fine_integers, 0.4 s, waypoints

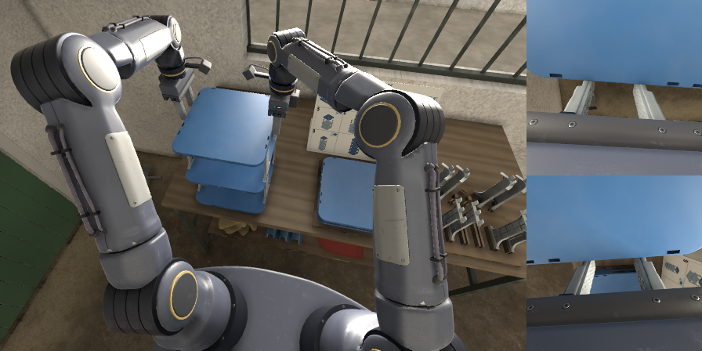R 563 92 300, -3 4 -100, 100 2 -3, 50. L 557 367 304, -2 -2 -100, -100 -2 2, 50. Base. Camera 40 16 835, 53 12 -84, 22 -98 0
56267,9175,30033,-21699,-22070,-114,5029,55704,36668,30369,22210,-21797,82,5021,0,0,0

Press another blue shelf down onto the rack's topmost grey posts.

56172,10111,29354,-21683,-21947,-345,5008,55692,35517,29470,21972,-21713,282,5026,1,4,-1
